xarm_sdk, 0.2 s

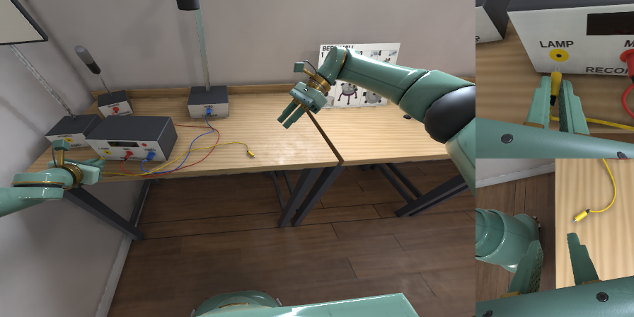R 584 -199 168, -21 64 -74, 98 16 -14, 29. L 567 447 52, 84 10 -54, -10 -93 -34, 11. Base. Head -5 48. Camera 157 -7 479, 67 -6 -74, -9 -100 0
right.set_servo_cartesian([584.2, -199.5, 167.8, -169.4, -41.4, 92.5])
right.set_gripper_position(228)
left.set_servo_cartesian([566.6, 446.7, 52.0, -147.4, -50.6, -32.5])
left.set_gripper_position(84)
base.move(0.0, 0.0, 0.0)
head.move(-5.2, 48.0)

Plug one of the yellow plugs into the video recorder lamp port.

right.set_servo_cartesian([584.5, -199.8, 167.5, -169.4, -41.5, 92.4])
left.set_servo_cartesian([577.6, 445.3, 53.5, -147.4, -50.6, -32.9])
left.set_gripper_position(0)
